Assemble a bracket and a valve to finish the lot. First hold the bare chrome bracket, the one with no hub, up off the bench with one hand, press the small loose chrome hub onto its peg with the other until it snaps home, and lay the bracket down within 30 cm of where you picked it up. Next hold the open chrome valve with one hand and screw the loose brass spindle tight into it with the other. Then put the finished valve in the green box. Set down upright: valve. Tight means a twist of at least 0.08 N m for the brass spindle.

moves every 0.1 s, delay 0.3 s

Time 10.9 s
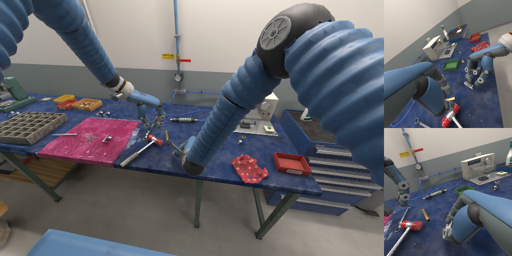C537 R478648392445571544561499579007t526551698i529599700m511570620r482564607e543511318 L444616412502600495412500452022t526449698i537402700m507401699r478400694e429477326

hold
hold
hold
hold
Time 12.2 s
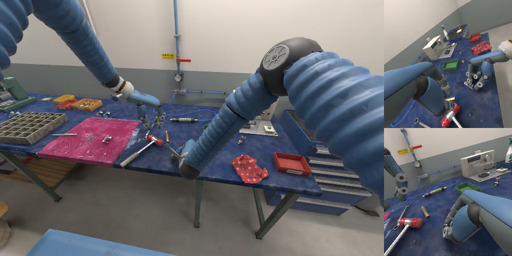C537 R477653393444571544562500579000t527556698i530592700m511570620r482564607e548518322 L444616412502600495412500452022t526449698i537402700m507401699r478400694e429477326

Rt500504500i500499499
Rt500499500i500498499
Rt500505498i501492497m500500498r500501498
Rt501511496i502485495m500499495r500500495
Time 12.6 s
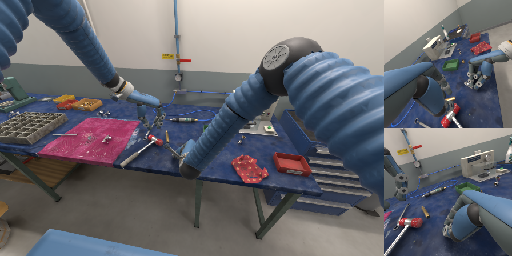C537 R477653393444571544562500579000t527560698i530586701m511570620r482564607e548518322 L444616412502600495412500452022t526449698i537402700m507401699r478400694e429477326

Rt502516495i503482494m500499495r500500495
Ri503484495m500499495r500500495
Rt502516495m500500495r500500495
Rm500500495r500501495
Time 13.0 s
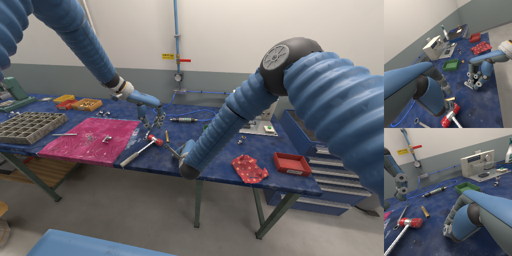C537 R477653393444571544562500579000t527560697i531584700m511570616r481565603e548518322 L444616412502600495412500452022t526449698i537402700m507401699r478400694e429477326

Rm500500495r500501496
Rm500500495r500501496
Rm500500495r500501496
Rm500500495r500501496
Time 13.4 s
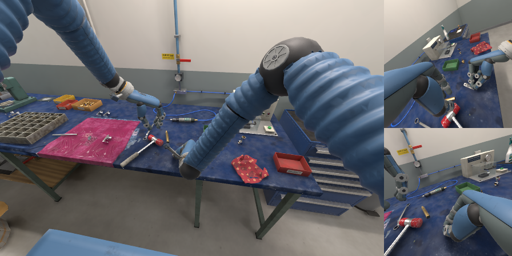C537 R477653393444571544562500579000t527560697i531583700m511569610r481565597e548518322 L444616412502600495412500452022t526449698i537402700m507401699r478400694e429477326

hold
Rm500502498r500502498
hold
Re508509504
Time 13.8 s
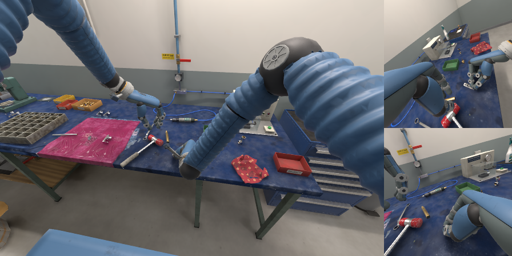C537 R477653393444571544562500579000t527560697i531583700m511569603r481567592e548518322 L444616412502600495412500452022t526449698i537402700m507401699r478400694e429477326

R500499498e520516508
Re531523511
R501499499e541531513
Re542533512
Re543537511
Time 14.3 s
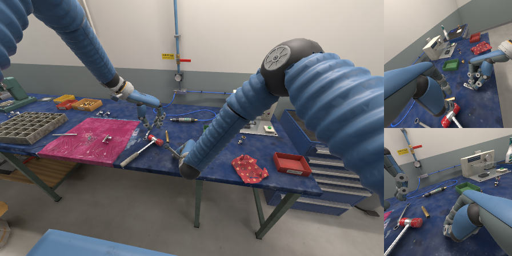C537 R477653393445571544562500579000t527560697i531583700m511571602r481568590e553520323 L444616412503600495412500452022t526449698i537402700m507401699r478400694e429477326

Re542538509
Re542543508
Re541544505
Re539545503 Le498508507
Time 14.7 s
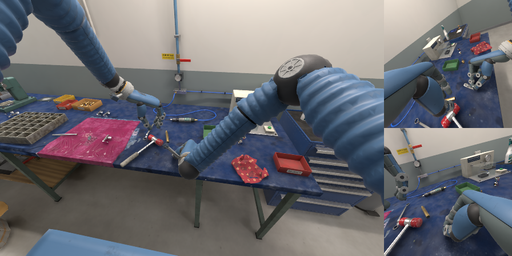C537 R477653392445571544562499578000t527560697i531583700m511571602r481568590e565529326 L444616412503600495412500452022t526449698i537402700m507401699r478400694e428477326

Re537546501 Le497509506
Re535546500 Le496507507
Re534548497
Re531549496 Le502509507
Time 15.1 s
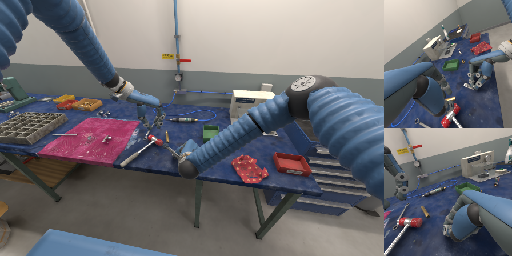C537 R477652393445571544562499578000t527561697i531583700m511571602r481568590e576540328 L444615412502600495412500452022t526449698i537402700m507401699r478400694e428476326

Re528548494
Re527550492
Re525551490
Re521549489
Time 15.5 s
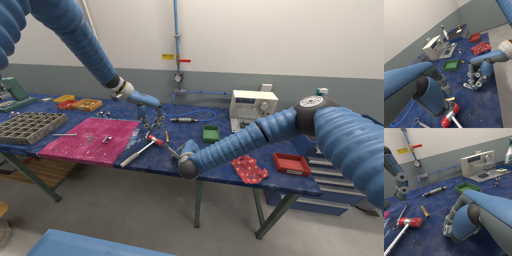C537 R476653393445572543562500579000t527561697i531583700m511571602r481568590e585555327 L444616412502600495412500452022t526449698i537402700m507401699r478400694e427477326

Re519550487
Rt503516495m500501499e517549486
Re515550484
Re513549483
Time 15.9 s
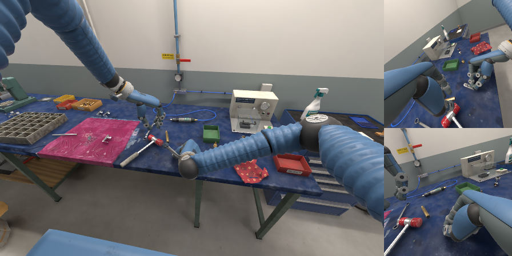C537 R476653393445572543562500579000t527561697i531583700m511571602r481568590e592568324 L443616412502600495412500452022t526449698i537402700m507401699r478400694e427477326

Re510548482
Re508549480
Re506548479
Re504548478
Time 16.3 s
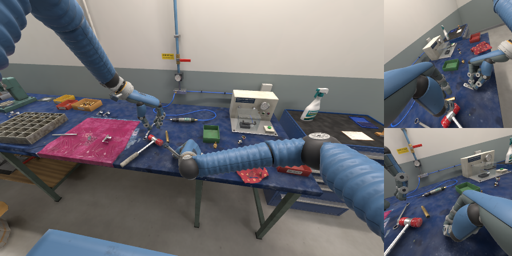C537 R476653393445572543562500579000t527561697i531583700m511572601r481568590e597582319 L443616412503600495412500452022t526449698i537402700m507401699r478400694e427477326

R501497499e502537482
R501494499e502522489
R501491500501497501500e506506495
R502488501501493501500
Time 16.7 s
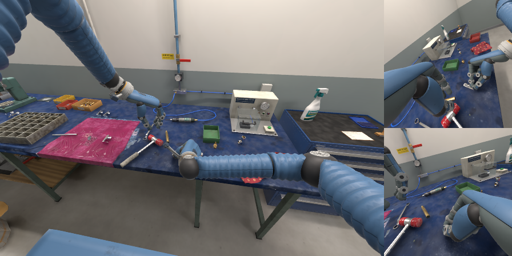C537 R476653393445572543561500579000t527561697i531583700m511572601r481568590e598593315 L443616412503600495412500452022t526449698i537402700m507401699r478400694e427477326

R504489502501487501500
R508491504501482500500
R509494505500478500500
R510496505500475501500e540475495
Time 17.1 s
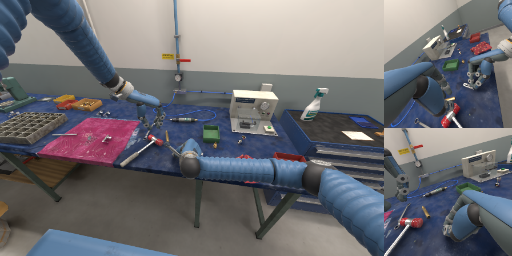C537 R476651393443571541559500581000t527561697i531583700m511572601r481568590e602596312 L443616412503600495412500452022t526449698i537402700m507401699r478400694e428477326

R509496506500474501500e538474495
R510496506500474501500
R510495506500474501500
R509496506500474501500
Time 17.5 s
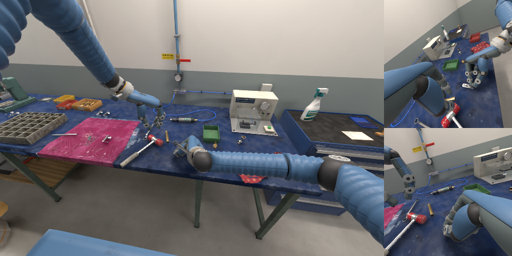C537 R478650394435571527539500592000t527561697i531583700m511572601r481568590e614589311 L443616412502600495412500452022t526449698i537402700m507401699r478400694e427477326

R509496506500474501500
R508496506500474501500t504516495i502486495
R509495507501476501500
R508494507501477500500
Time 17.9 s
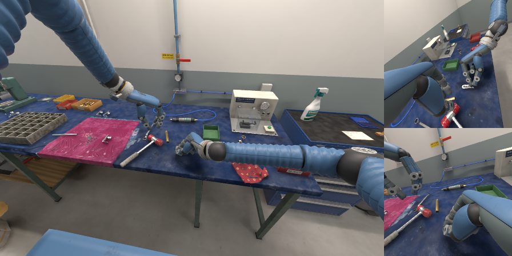C537 R479650395430571507511500599000t527561697i531583700m511572601r481568590e621577311 L443616412502600495412500452022t526449698i537402700m507401699r478400694e427477326

R508494508501478500500
R508494509501478499500
R510494511501478499500
R510493511501477498500
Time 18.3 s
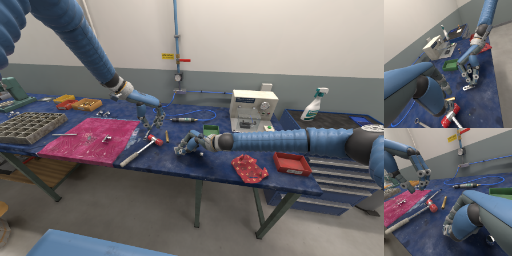C537 R480650395429570488483500599000t527561697i531583700m511572601r481568590e616556317 L443616412502600495412500452022t526449698i537402700m507401699r478400694e427477325

R509495508501478497500
R506499505501481496500
R503503501501486495500
R500504498503492493500
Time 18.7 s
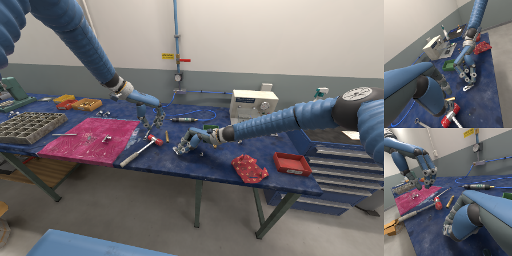C537 R483650397433569472460499591000t527561697i531583700m511572601r481568590e597538324 L443616412502600495412500452022t526449698i537402700m507401699r478400694e427477325

R497502495506496490500
R494498494509499486500
R492495493511500483500
R491493492512500481500
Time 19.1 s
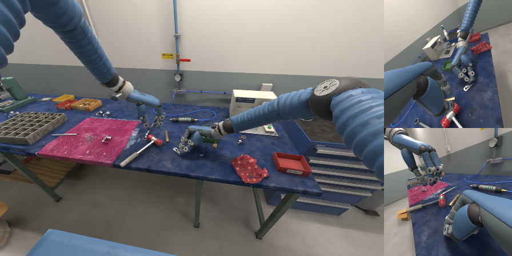C537 R484651398442572463446500584000t527561697i531583700m511572601r481568590e587535326 L443616411502600495412500452022t526449698i537402700m507401699r478400694e427476325

R491493492513500481500
R491494492513500480500
R491495492513500481500
R490496492512499480500
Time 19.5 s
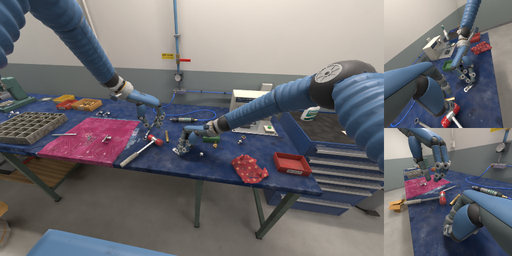C537 R483651397455585471446500584000t527561697i531583700m511572601r481568590e581523324 L443615411502600495412500452022t526449698i537402700m507401699r478400694e427477325

R490496492512499481500
R490497491512499480500
R490498491512500480500
R490499491512500480500
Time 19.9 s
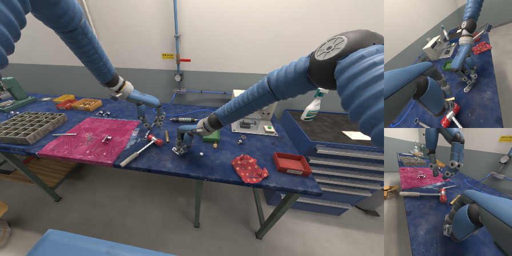C537 R481650395474595484446499584000t527561697i531583700m511572601r481568590e569511321 L443616412502600495412500452022t526449698i537402700m507401699r478400694e428477325

R490499492512500481500e421482476
R492500493511499483500e436491481
R493501494510499484500t505517495e456500488
R494503493509499484500e469507494
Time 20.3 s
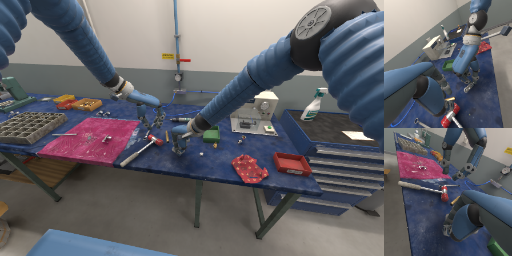C537 R478650394494600497446499584000t527561697i532583700m511572601r481568590e549501315 L444616412502600495412500452022t526449698i537402700m507401699r478400694e428477325

R493504491510500483500e476513499
R493505490511500481500e480518502
R492505489512500481500e486525507
R492505490512500480500e490533511
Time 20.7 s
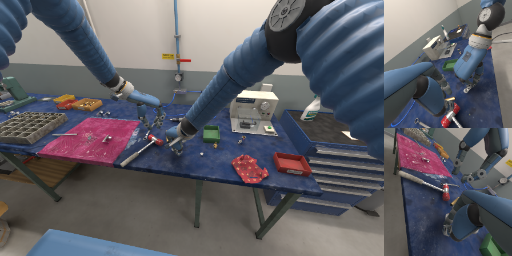C537 R477651394511599508445499584000t527560698i532583700m511572601r481568590e540500313 L444616412502600495412500452022t526449698i537402700m507401699r478400694e428477326

R492506491512500481500e494542515
R492506492512500481500e497549517
R492507492512499481500e499558519
R492508492511499481500e500563518
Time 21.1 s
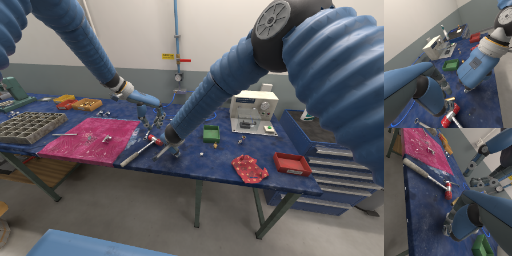C537 R475652392528594519446499584000t527560698i532583700m511572601r481568590e537504314 L444616412502600495412500452022t526449698i537402700m507401699r478400694e428477326

R493508493511500482500e501569517
R496507495509500485500e501562513
R498504497
hold
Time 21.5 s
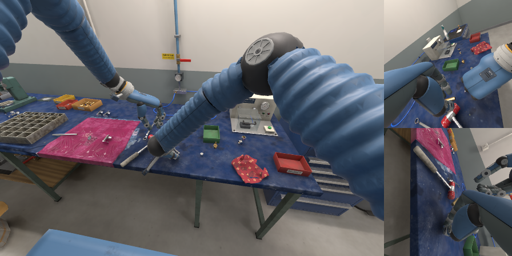C537 R473654391548581532445500584000t527560698i532583700m511572601r481568590e537523320 L444616412502600495412500452022t526449698i537402700m507401699r478400694e428477326

hold
hold
hold
R501499499
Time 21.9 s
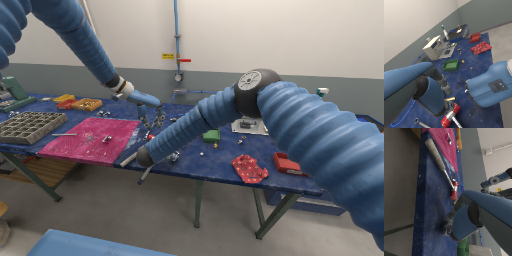C537 R473655390557574537445500584000t528560698i532583700m511572601r481568590e537532321 L444616412502600495412500452022t526449698i537402700m507401699r478400694e429477325

R501500498501500499500e498511501
R500500498502500497500e500518502
R500501498e498520502
Re499518502
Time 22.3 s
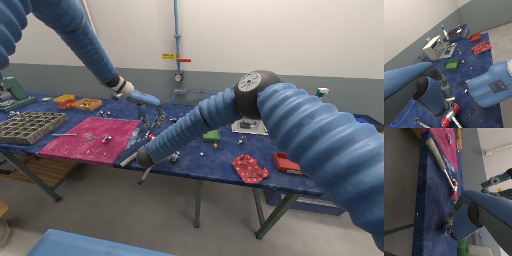C537 R473655390557573537445500584000t528560698i531583700m511572601r481568590e537532322 L444616412502600495412500452022t526449698i537402700m507401699r478400694e429477326

R501500498501500499500
Rt504518493i501487495
hold
hold
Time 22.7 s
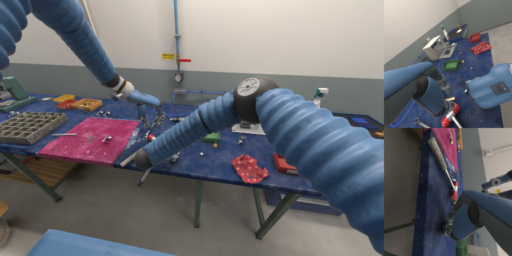C537 R473655390559571538445500584000t528560698i531583700m511572601r481568590e537536322 L444616412502600495412500452022t526449698i537402700m507401699r478400694e429477326

hold
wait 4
Rt502509498i501494498
Rt500499500i500499500
Rt500499500i500501500
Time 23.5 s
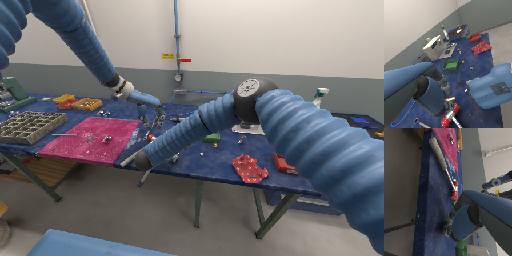C537 R473655390559571539445500584000t527560697i531583700m511572601r481568590e537536322 L444616412502600495412500452022t526449698i537402700m507401699r478400694e429477325

Rt500498500i499503500
R501499499t500498500i499504500
Rt500494500i498511500m500500503r500498504
Rt500494500i498513500m500498510r500498508
Rt500498500i499513500m500499507r500498508
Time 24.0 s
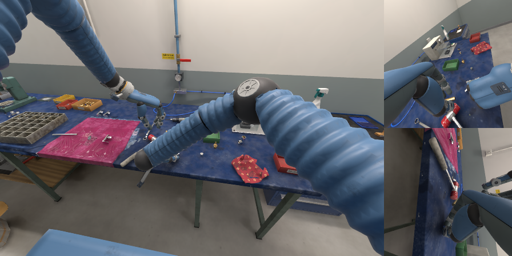C537 R473655390559571539445500584000t527556698i530585700m511572601r481568590e537536322 L444616412502600495412500452022t526449698i537402700m507401699r478400694e429477326

Rt500502500i499509500m500499510r500499509
Rm500502506r500499508
Rm500500503r500499506
Ri500499500m500500503
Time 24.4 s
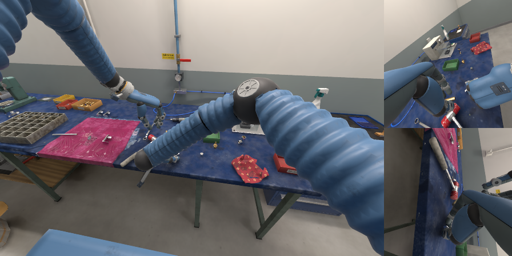C537 R473655390559571539445500584006t527553698i529599699m511571611r482566600e537536322 L444616412502600495412500452022t526449698i537402700m507401699r478400694e429477325

Ri500498500
Ri500496500m500500503r500500501
Ri500496500m500500503
hold
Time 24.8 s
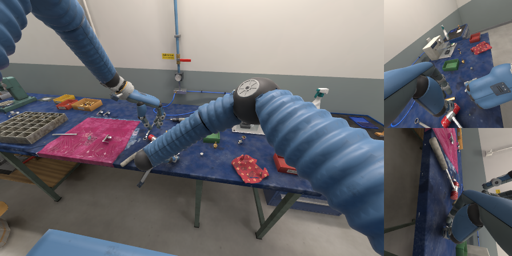C537 R473655390559571539445500584006t527554698i529601700m511571616r482565606e537536322 L444616412502600495412500452022t526449698i537402700m507401699r478400694e429477325

Rm500499502
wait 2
R501494498t500490500i499509500e502508502
R501489498e507507503
R502479498
R504472499499501501500
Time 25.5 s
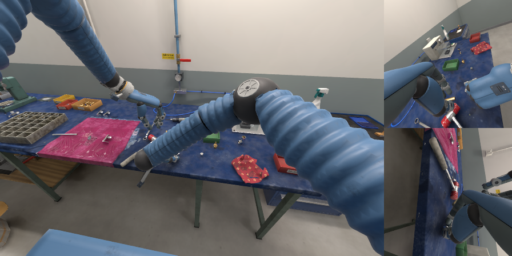C537 R473655390559571539445500584003t527554698i529597700m511570620r482565606e537536322 L444616412502600495412500452022t526449698i537402700m507401699r478400694e429477325

R510467501499503504500
R516467502497505507500
R526472504495508512500
R535478506494510516500e555490509
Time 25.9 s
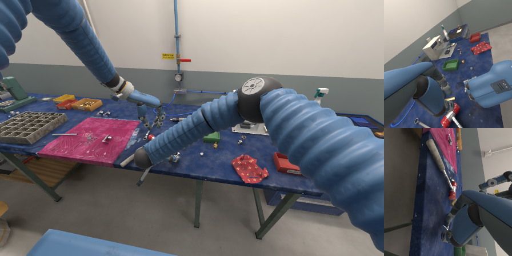C537 R473650390558571539445500584017t527544698i528605700m511570620r482565607e541533323 L444616412503600495412500452022t526449698i537402700m507401699r478400694e429477325

R541482507493512518500e564496509
R543484506492513520500
R544485506492513520500
R544485506492513521500
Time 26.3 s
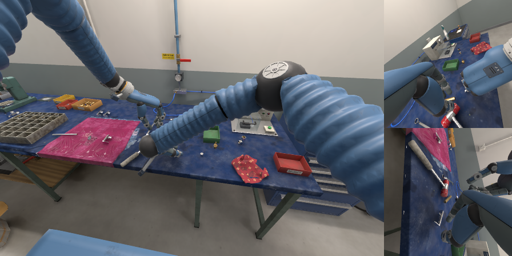C537 R480642391551580531452497587017t527544698i528605700m511570620r482565607e557527325 L444616412503600495412500452022t526449698i537402700m507401699r478400694e429477326

R545486506492513520500
R545486506492513520500
R545486506492513520500e569509491 L502498498
R545487506492513520500 L504500496500499500500
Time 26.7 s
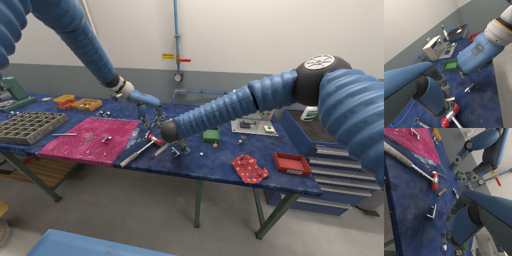C537 R492638392535592519464495593017t527544698i528605700m511570620r482565607e579525325 L444616412503600495412500452022t526449698i537402700m507401699r478400694e428477325

R544489506493513519500 L512504491500496500500
R541494505493512518500 L523509485500493500500
R533504503495509515500 L537516478500489500500
R524514502496507511500 L547521472501486500500
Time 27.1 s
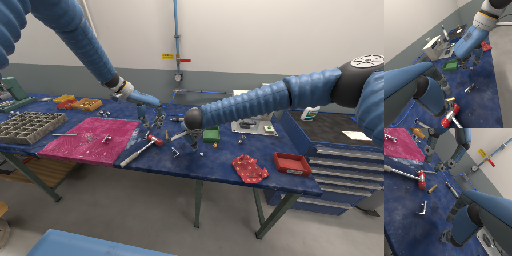C537 R504635394516598507478496598017t527544698i528605700m511570620r482565607e601527322 L444616411503600495413500451022t526449698i537402700m507401699r478400694e428476325

R514524500e514526499 L551526469500485500500e516496496
R507530499e502527503 L551529470500486500500e512501500
R502527499e497524504 L545531475500490500500e507509508
R500521499 L539533482500493500500e506517514
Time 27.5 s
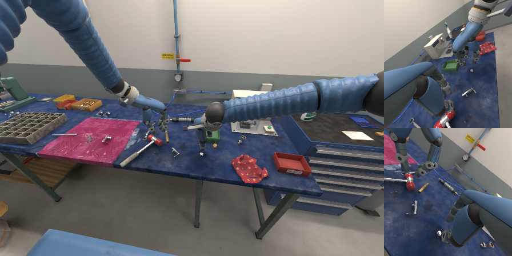C537 R512636395502600501488499599017t527544698i528605700m511570620r482565607e611530318 L453620407504600495418500443022t526449698i537402700m507401699r478400694e431474323

R500511499 L532533487
R501505499 L528532491
L522526493
L515518496
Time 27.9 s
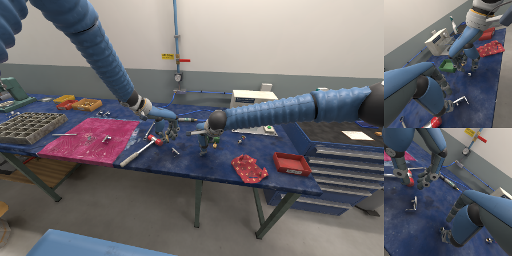C537 R513645395500600500489500599017t527544698i528605700m511570620r482565607e612537319 L468631399503600496427499432022t526449698i537402700m507401699r478400694e434475324

L509510497
hold
hold
hold
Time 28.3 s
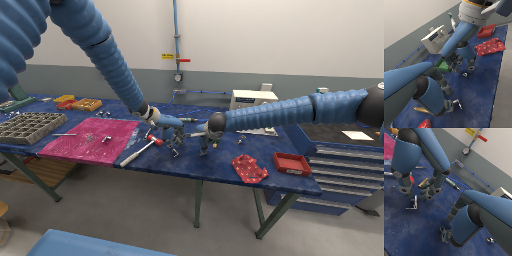C537 R513646395500600500489500599017t527544698i528605700m511570620r482565607e612537319 L475640397503600495427499432022t526449698i537402700m507401699r478400694e436479327

hold
hold
hold
R500498499
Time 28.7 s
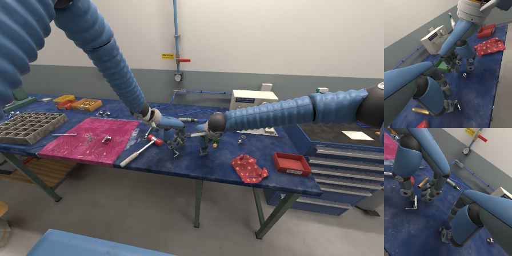C537 R513646395500600500489500599017t527544698i528605700m511570620r482565607e612538319 L475641397504600496427500432022t526449698i537402700m507401699r478400694e436480328

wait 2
R500500499 L501503499
R500503499 L501507499
R500507499 L501515499
R500511499 L501522500
R500513498 L501525500501500500500
R500514498500500500500 L501526499
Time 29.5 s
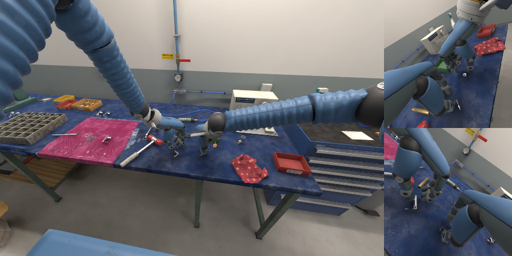C537 R513647395500600500489500599017t527544698i528605700m511570620r482565607e612538320 L475642397504600496427500432022t526449698i537402700m507401699r478400694e436482329

R500514498 L501522499
R500512498 L501518498
R500509498 L501513498
R500505499 L501508498
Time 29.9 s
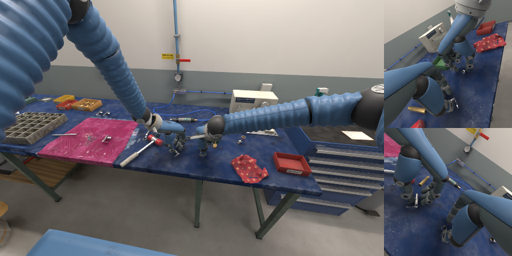C537 R513651395500600500489500599017t527544698i528605700m511570620r482565607e611540320 L475650398504600496427500432022t526449698i537402700m507401699r478400694e437488333

L501504499
hold
hold
Lm500499500
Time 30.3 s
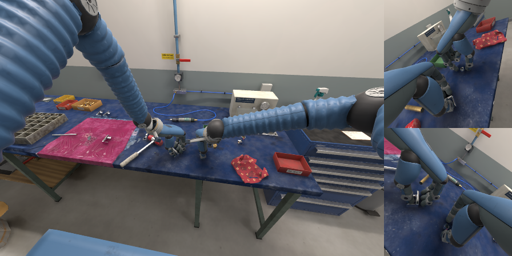C537 R513654395500600500490500599017t527544698i528605700m511570620r482565607e610542320 L476655398504600496427500432022t526449698i537402700m507401699r478400694e438491335

R501499499
hold
Rt500505500i500497500
Ri500496500
Rt500505500
Rt500504500i501496500
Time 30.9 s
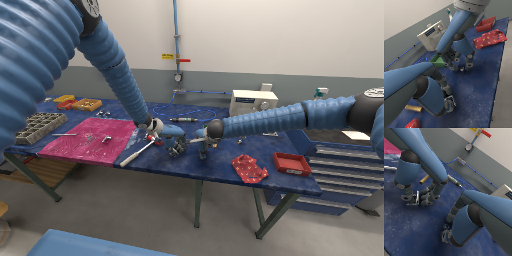C537 R513655395500600500489500599016t527545698i528605700m511570620r482565607e610542320 L476655398504600496427500432022t527449698i537402700m507401699r478400694e438491335

Rt500504500i501496500
Rt499504500i500496500
Rt499504500i500496500 Lt499499499m499500501
Rt500504500i500496500
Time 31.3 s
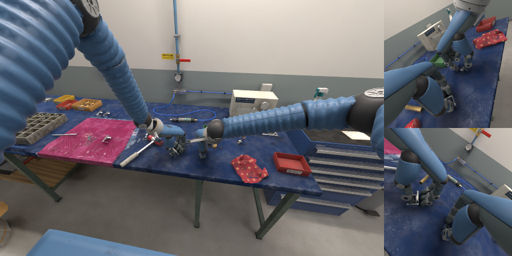C537 R513655395500600500489500599008t527551698i529600700m511570620r482565607e610542320 L476655398504600496427500432022t527449698i537402700m507401699r478400694e438491335

Rt500499500i500496500
Rt500503499i500497499m500500499r500500499 Lt500501500
Rt501510497i501491497m500500495r500500496 Lm500498501
Rt502517495i502486495m500499495r500500495
